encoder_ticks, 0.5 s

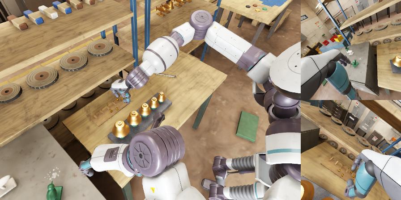R joints 129 28 -109 99 -119 77 -83, 811 -43 180, 0 0 -100, 94 -33 0, 21, tips 24 29 133, 25 85 135, 9 54 93. L joints 106 75 -43 123 75 -102 54, 594 399 437, 0 -1 -100, -97 -24 0, 119, tips 21 14 152, 30 -130 154, 6 -130 154. Torso joints 442. Base. Camera 445 544 992, 20 -61 -77, -94 -34 3
3521,2369,807,3176,696,2925,1099,21,24,29,133,25,85,135,9,54,93,3253,2900,1553,3450,2899,891,2659,119,21,14,152,30,-130,154,6,-130,154,442,0,0,2048

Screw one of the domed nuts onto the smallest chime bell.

3504,2372,802,3151,682,2894,1076,13,24,35,134,26,81,135,9,54,93,3253,2900,1553,3450,2899,891,2660,119,21,14,152,30,-130,154,6,-130,154,442,0,0,2048
